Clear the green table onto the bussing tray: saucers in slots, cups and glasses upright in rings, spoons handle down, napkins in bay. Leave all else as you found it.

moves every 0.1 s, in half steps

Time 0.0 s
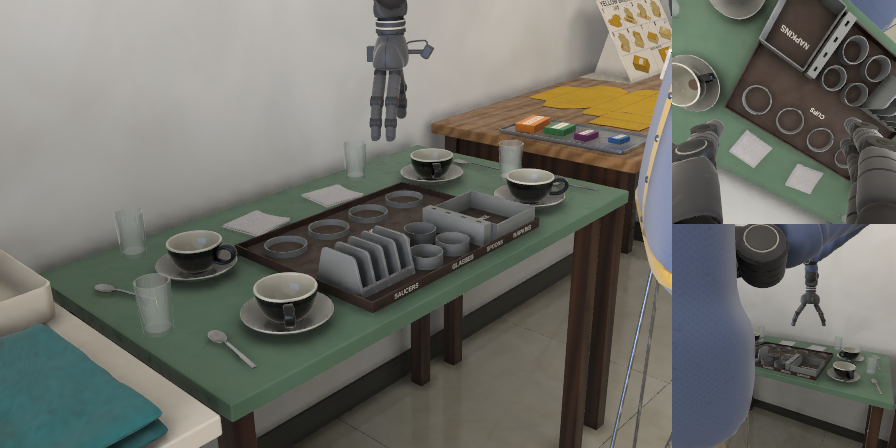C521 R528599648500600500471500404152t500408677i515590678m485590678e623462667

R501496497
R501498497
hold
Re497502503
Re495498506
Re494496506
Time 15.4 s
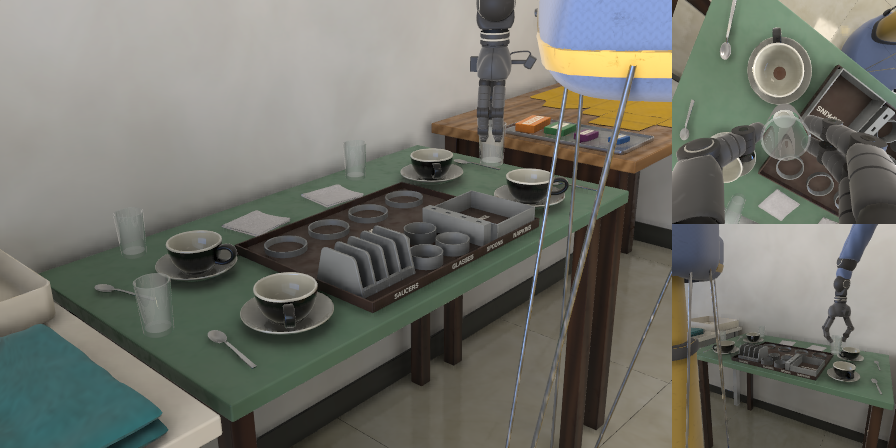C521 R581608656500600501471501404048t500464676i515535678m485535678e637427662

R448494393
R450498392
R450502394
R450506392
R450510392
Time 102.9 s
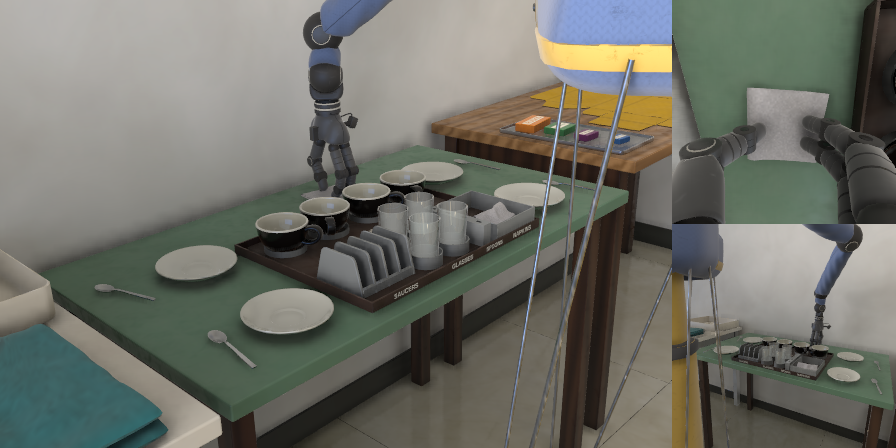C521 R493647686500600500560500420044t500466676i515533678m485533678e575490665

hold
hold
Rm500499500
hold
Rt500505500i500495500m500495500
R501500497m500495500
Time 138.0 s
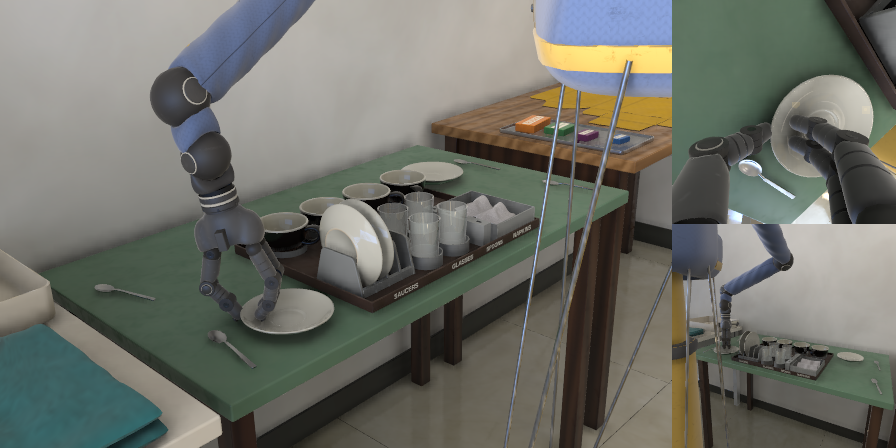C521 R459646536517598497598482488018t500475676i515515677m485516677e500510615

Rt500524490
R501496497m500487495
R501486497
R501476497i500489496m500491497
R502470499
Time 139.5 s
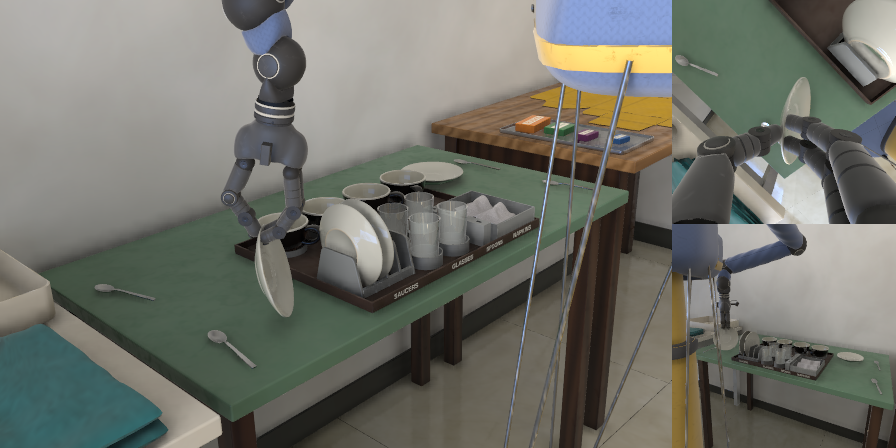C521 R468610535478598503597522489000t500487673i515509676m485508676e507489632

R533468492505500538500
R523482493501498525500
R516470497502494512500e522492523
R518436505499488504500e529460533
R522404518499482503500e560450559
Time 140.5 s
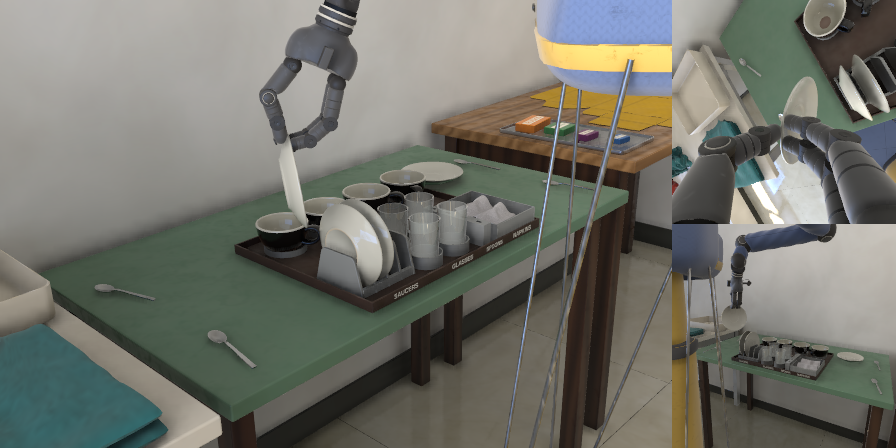C521 R480576549458590493590543511000t500486674i515508676m485508676e541473658

R518458566497480503500
R521464567497480503500t500514494m500484492e662472550
R521470569497480503500
R524478572497480505500
R527484573497478505500
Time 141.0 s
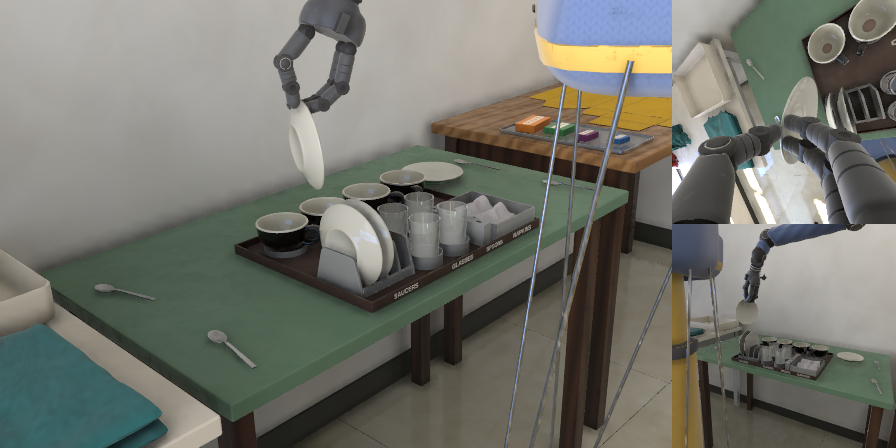C521 R485568568457589483585546527000t500486674i515508676m485508676e582467670

R535496573495474506500
R545512572494470508500
R556528560495468512500
R568550529497468511500
R574570494497470511500
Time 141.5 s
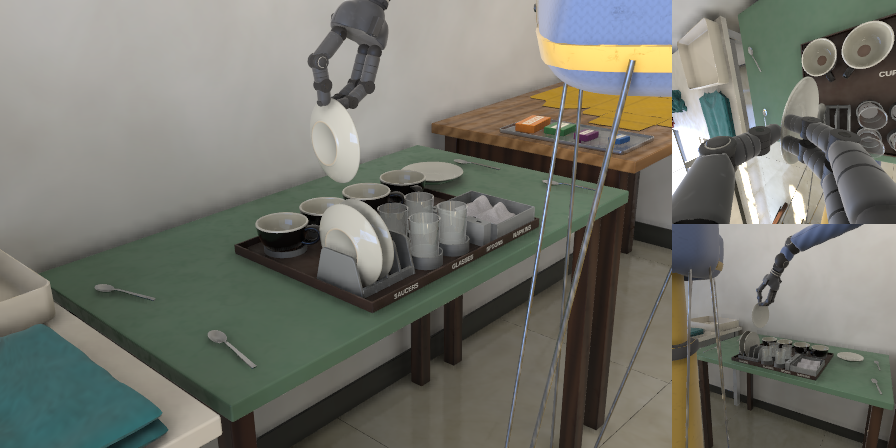C521 R498574584457585468571553547000t500486674i515508676m485508676e619465670

R569574460497476511500
R560566444499482509500
R546548446497488505500t500513494i500483491m500483491
R530530461499494503500
R515512481
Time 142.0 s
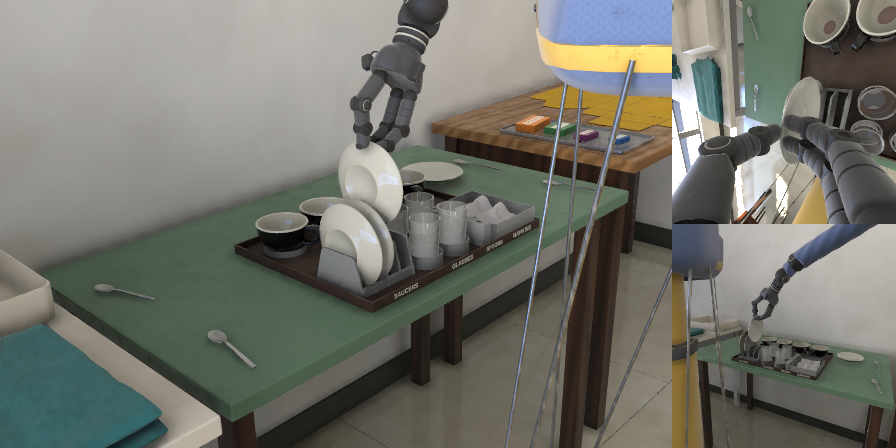C521 R512589573457581461559558556000t500486674i515508676m485508676e623468669

hold
hold
R501496497
hold
hold
R501496496
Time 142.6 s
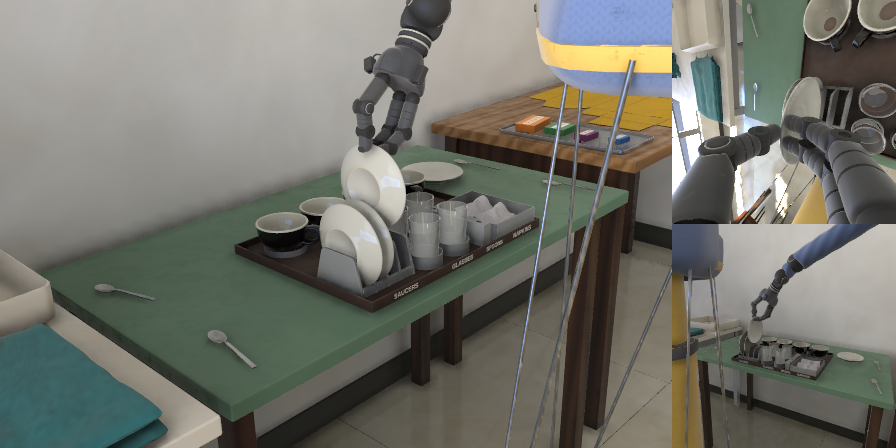C521 R512590573457581460559558556000t500486674i515508676m485507676e623469669

hold
hold
R500510500
R499522503499502503500
R501530502t500513495i500482490m500483491
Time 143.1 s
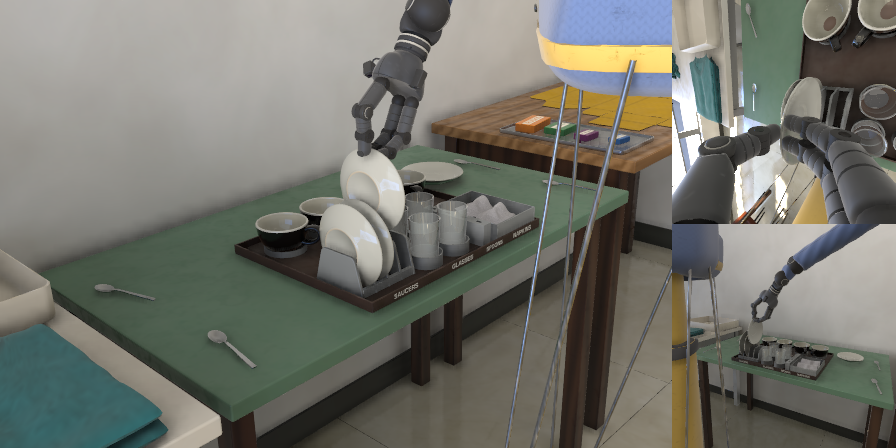C521 R512593573457581460559559555000t500486674i515508676m485507676e622470669

R502534499500502500500e486506502
R504538501
R505540503
R509544501
R507544502
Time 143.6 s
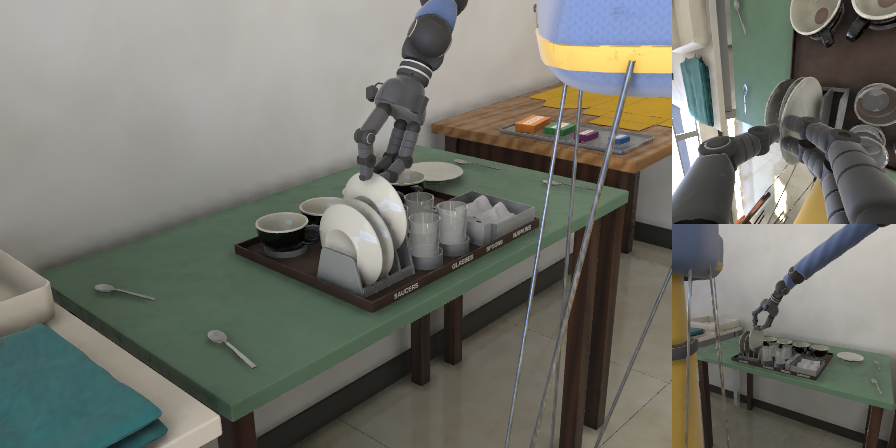C521 R513604574456581461560559554000t500485675i515507676m485507676e617473669

R504542499
R502538499
R501528497
R501518497
hold
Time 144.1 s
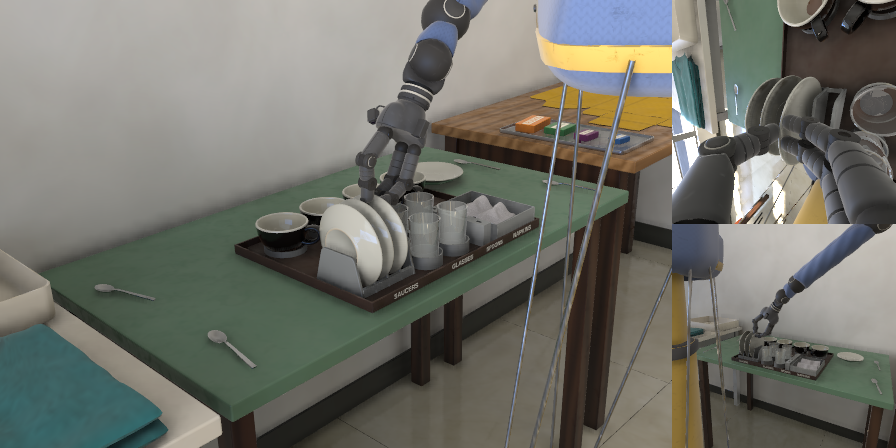C521 R513614574456581461560559554000t500484675i515506675m485506675e612477669

R504502499i500485492m500485492
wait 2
Rt500512495i500489494m500489494
R501500497t500504498i500496498m500496498
R503498497t500499500i500501500m500501500
R503494497t500498500i500502500m500503500
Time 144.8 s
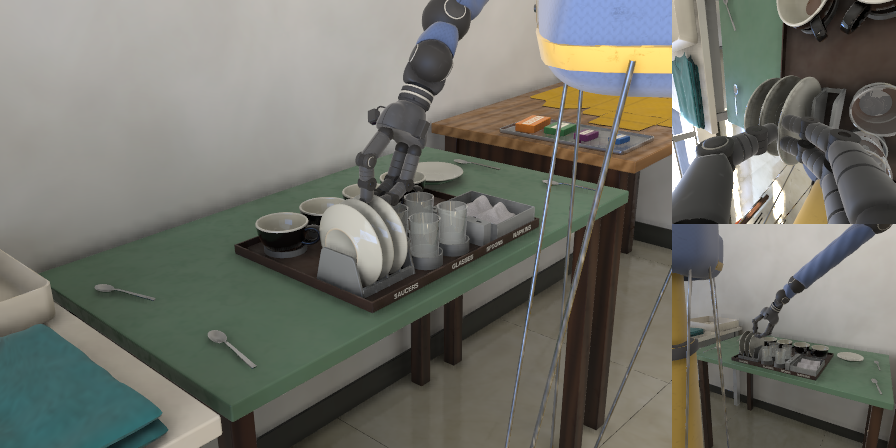C521 R513614574456581461560559554002t500482676i515507675m485506675e613477669

R501476497t500498500i500504500m500504500
R500458500t500497500i500504500m500504500
R505456517504502492500t500490501i500516502m500515502
R510466539509506482500t500492501i500516503m500516503
R516482571510508478500
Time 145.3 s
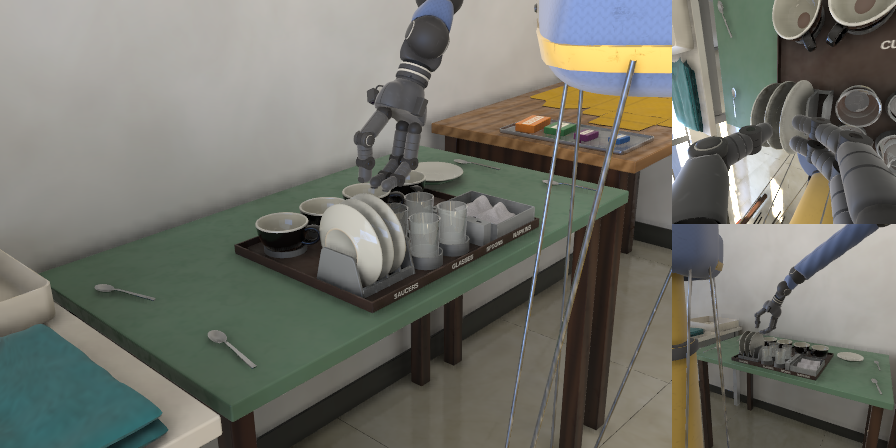C521 R515605581461585465566552555026t500473676i515522677m485521677e617473669

R519496597510508478500m500507501
R524504610511508480500i500503500
R525508614511506482500i500502500m500502500
R524512612509506482500
R524514610509506482500
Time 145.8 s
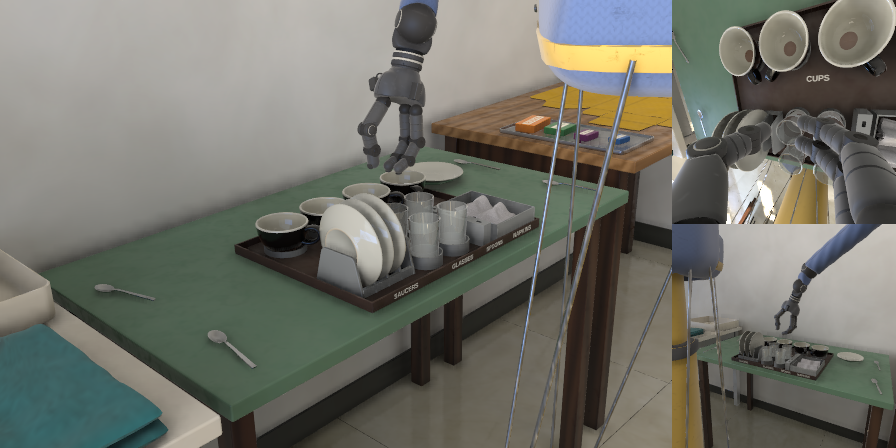C521 R521609611475593474576536554031t500472677i515526678m485526678e625467669

R524514610510506484500
R525516609510506484500
R525518609510506486500
R524520610510506486500
R525522609510506486500e485500505
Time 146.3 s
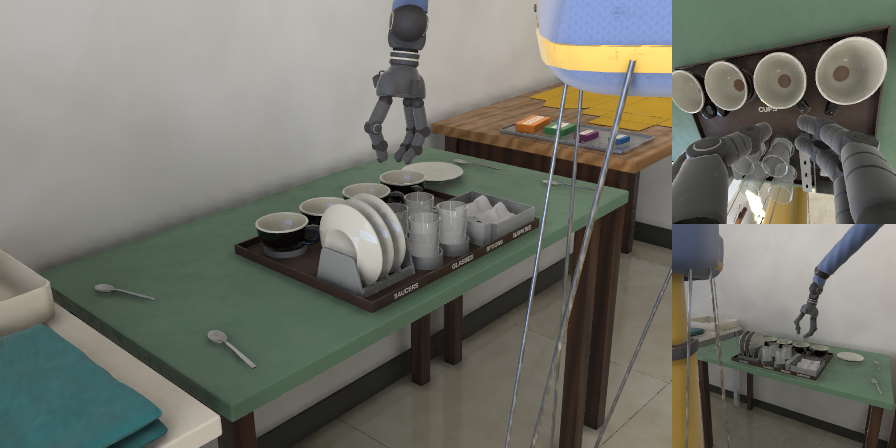C521 R528615642486598483583521552032t500472677i515526678m485526678e627466668

R525524607510506486500e478500505
R523524608510506486500
R524526606510506486500
R524528606512506486500
R522532606512506486500
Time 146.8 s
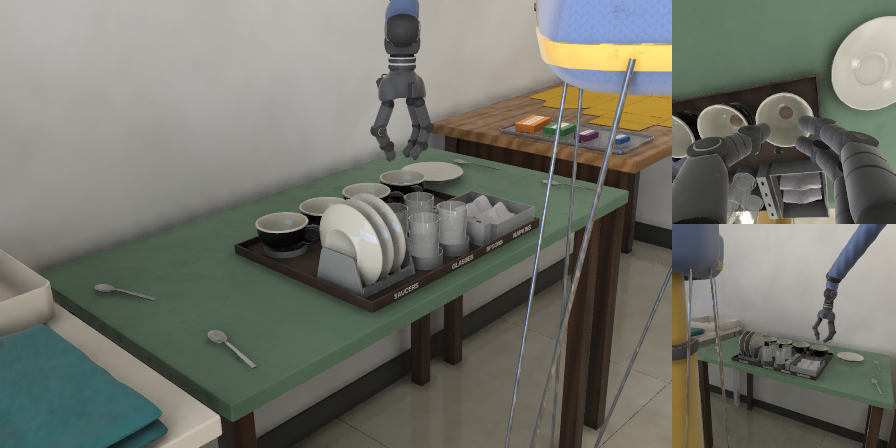C521 R534623672498600492587506548032t500472677i515526678m485526678e622467669

R522536604512508486500
R521538600514508485500e443520505
R521544596516508485500e432526504
R516548585516508483500e421532501
R513546557516506485500
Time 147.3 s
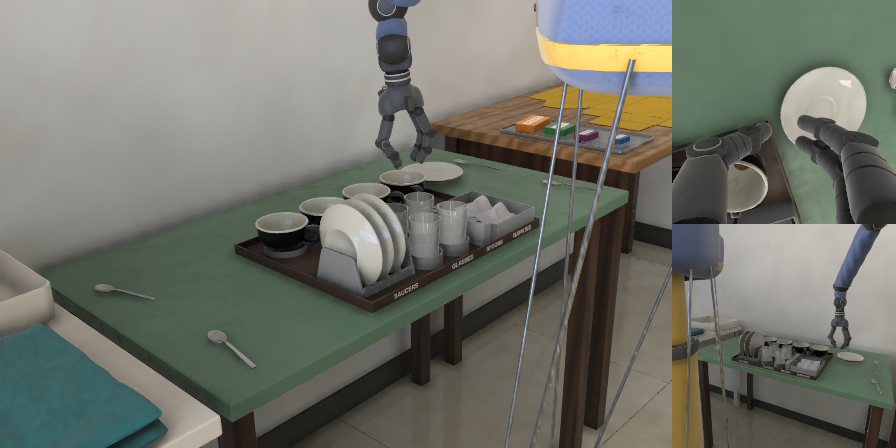C521 R539636698512599502590489541032t500472677i515526678m485526678e607473670

R505538530513504488500
R503520510508504493500
R502504499
hold
hold
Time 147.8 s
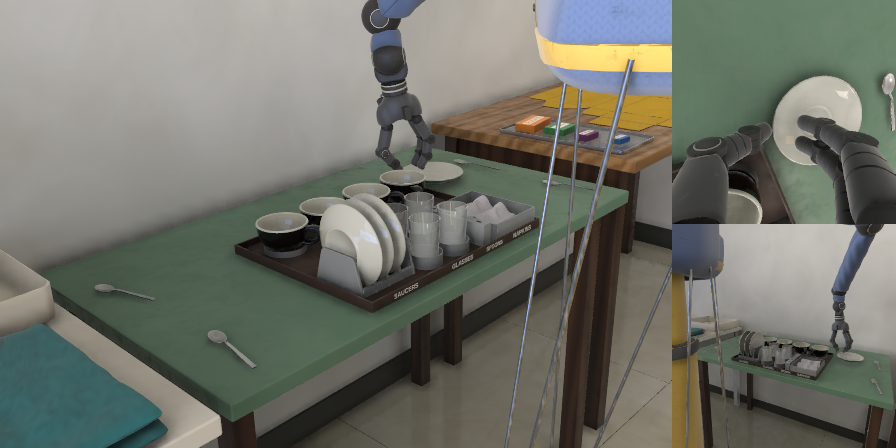C521 R540640701516599507591483539032t500472677i515526678m485526678e600477670

R499512496
R497526497
R499526498502498499500
R504518499
R508510500
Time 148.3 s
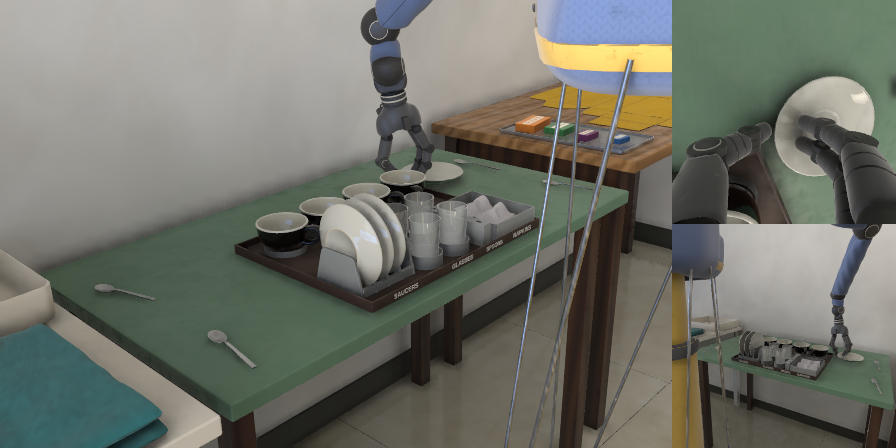C521 R540646701516598507590482539032t500472677i515526678m485526678e596480670

R511502501
R509498501
hold
hold
Rt500504500i500496500m500497500
Rt500505500m500496500
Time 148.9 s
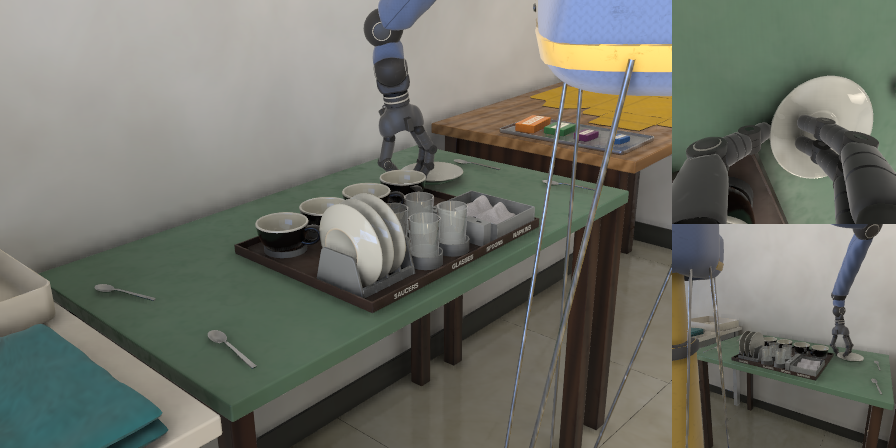C521 R541647701516598507590482539031t500473677i515526678m485526678e597480670

Rt500501500i500496500
Rt500498500i500495500m500496500
Rm500496500
Ri500495500m500496500
Ri500495500m500496500
Ri500501500m500496500
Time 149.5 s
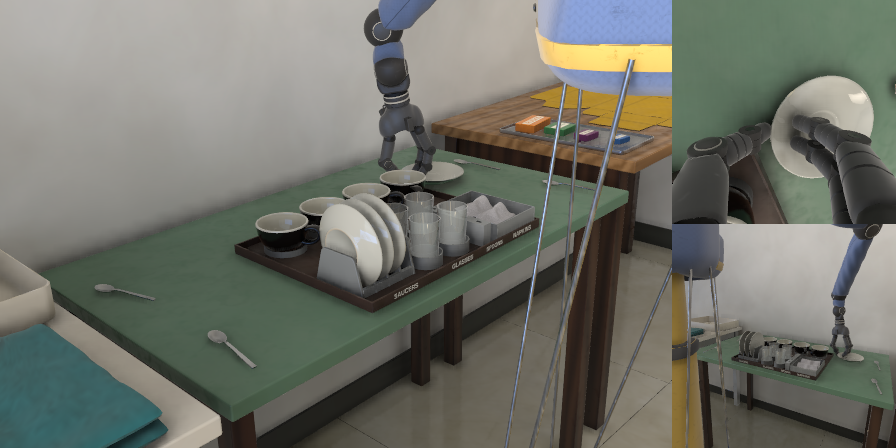C521 R542646701516598508590482539024t500473677i515520678m485519678e597480670

Ri500501500m500496501
Rm500496501
Rm500495500
Rm500494500
Rm500493499
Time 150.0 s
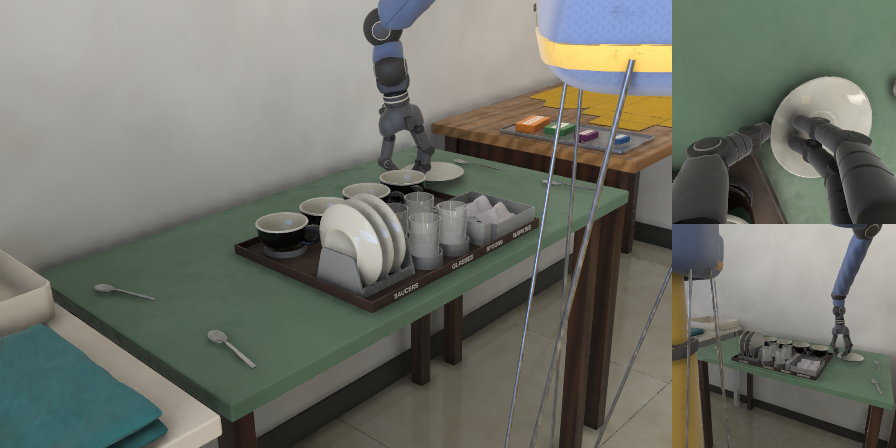C521 R542646701517598507590482539024t500472677i515520678m485516679e597480670

Rm500493499
Rm500492499
hold
Rm500492499
Rt500506498i500496499m500493497
Rt500515495i500489496m500486494
Rt500523491i500483493m500480490
R501500496t500524490i500484494m500478490
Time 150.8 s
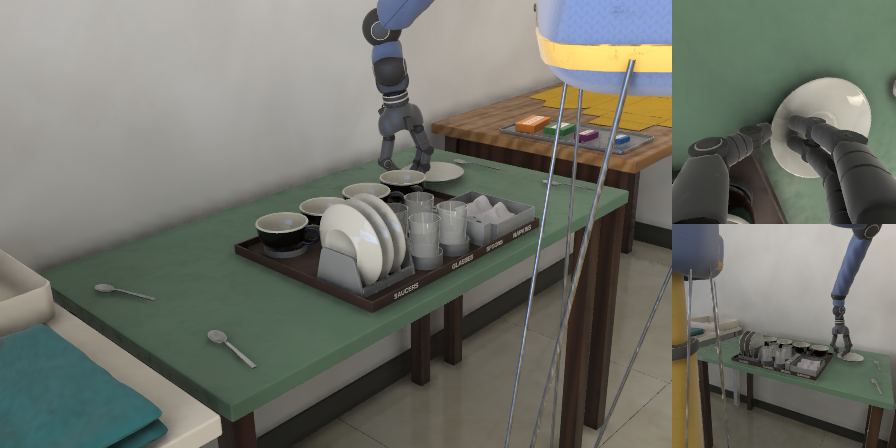C521 R541646702517598507590481540015t500475676i515511675m485514679e596480670

R501490496t500523490m500478490
R503480495m500481493
R503470497i500491497m500488496
R501464497t500521491i500490496m500490497
R501456497499502503500
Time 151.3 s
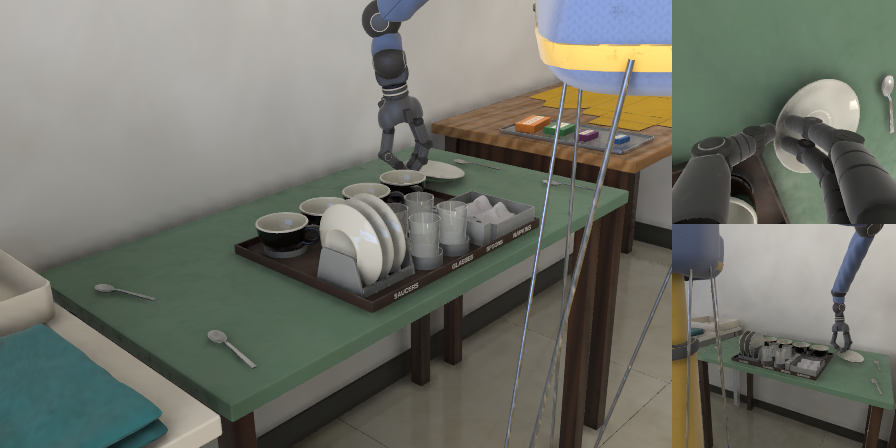C521 R541641701517598508590481539005t500480675i515510675m485506676e600477670

R503448497t500519492i500487494m500487495
R506436500495500512500i500486494m500486495
R513426502492500521500
R525418507488502529500i500486494m500485494
R532416509485502534500
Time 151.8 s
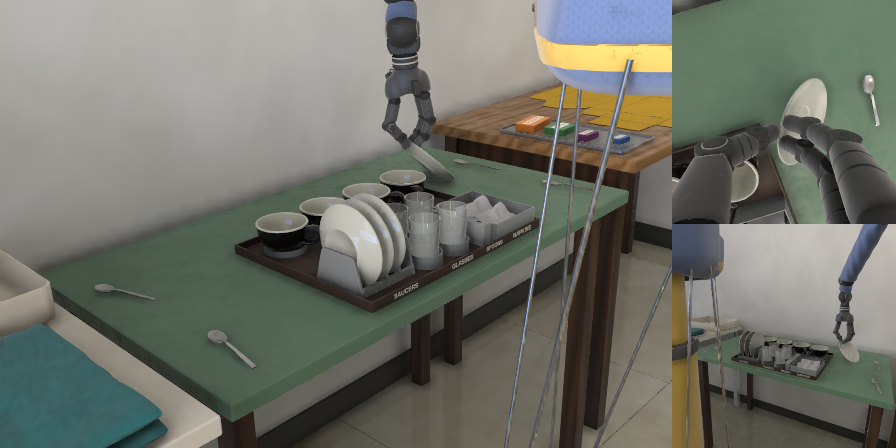C521 R543624702504600503592495539000t500484674i515507675m485505677e620468669

R540418513482500537500t500516494i500486493m500485493
R540422515481500541500
R541440517480500544500i500484492m500484492
R536458514481500541500e575486477
R521476502486500529500
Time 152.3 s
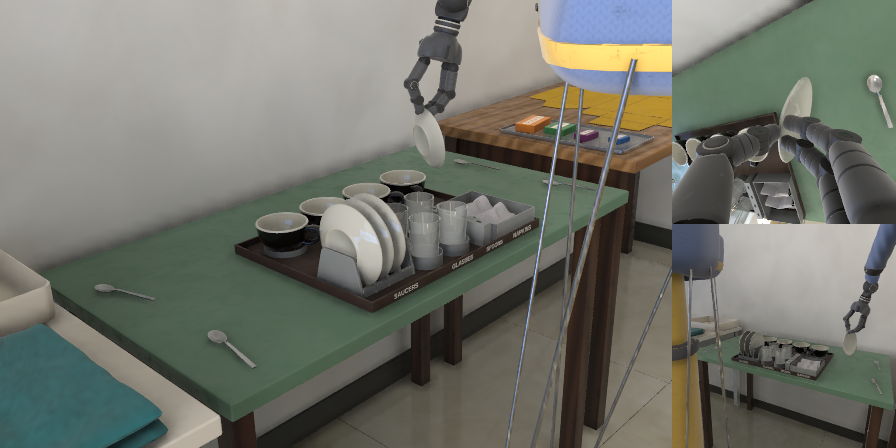C521 R552607706469594487587534537000t500485674i515507675m485505678e650458662

R505484482491498519500
R490476447495496510500
R478462417497494505500
R474454395497492503500
R471456387495490504500e524500488
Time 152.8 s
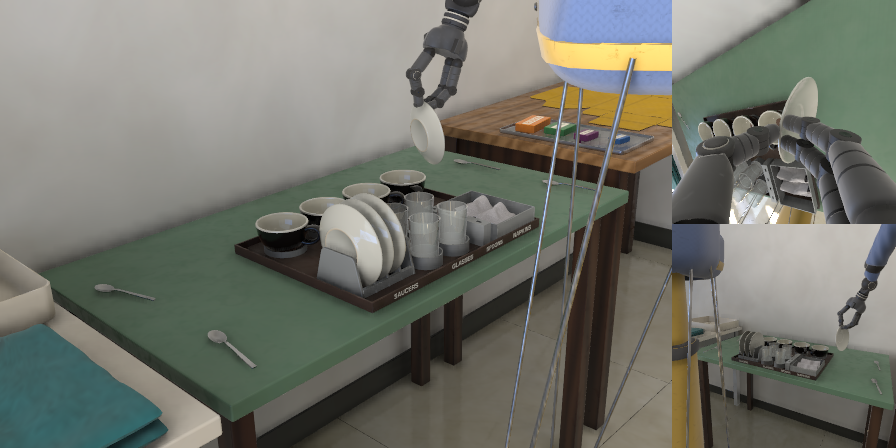C521 R549599690461590481581544539000t500484674i515507675m485505677e659456658

R471460385495490506500
R469464386495490506500
R469466386495490504500t500515494i500484491
R468468384495490504500e506500498
R468470382497490503500e504508499
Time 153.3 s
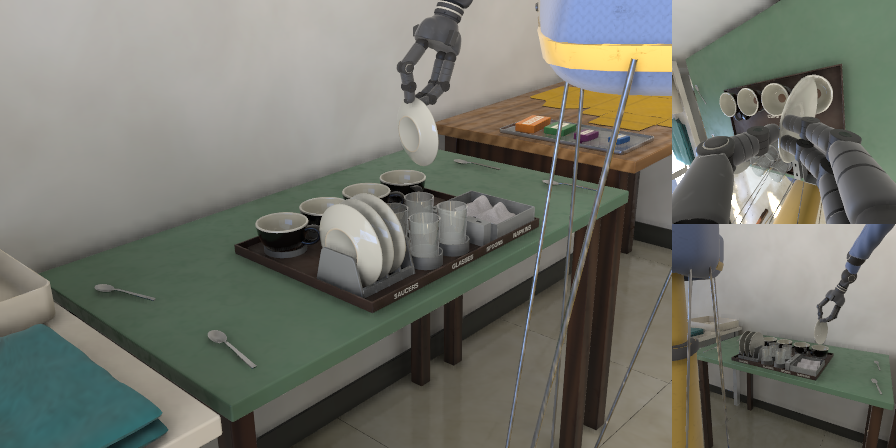C521 R540590659460588475576548544000t500484674i515507675m485505677e665455655

R468470382497490505500e500506500
R470472382495490506500e492504502
R468474382495492506500e487504506
R466476383495490506500e480506510
R468480384495490506500e474508512
